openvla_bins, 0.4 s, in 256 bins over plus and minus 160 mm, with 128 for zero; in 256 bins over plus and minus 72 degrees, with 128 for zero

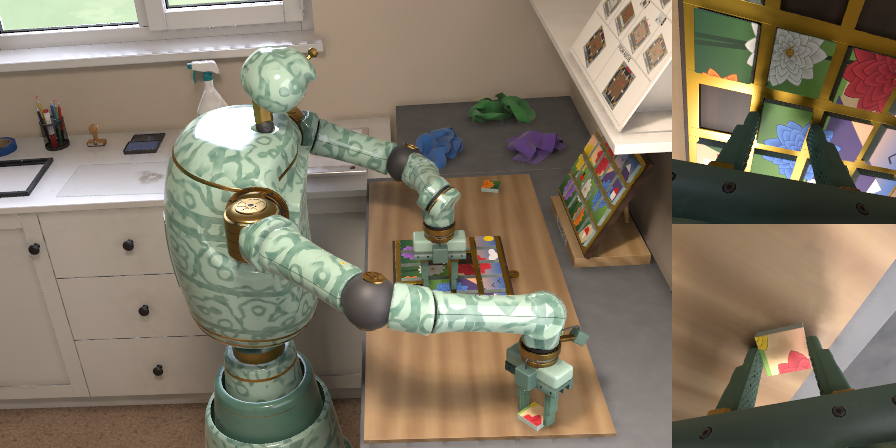R 356 332 1520, 7 87 49, 62 34 -70, 46. L 227 129 1870, 7 87 48, 100 -3 -8, 49. Base. Camera 1099, -8 -86 -50

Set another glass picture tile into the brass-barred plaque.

124 98 126 128 126 127 102 129 101 121 128 126 127 148 128 128 128
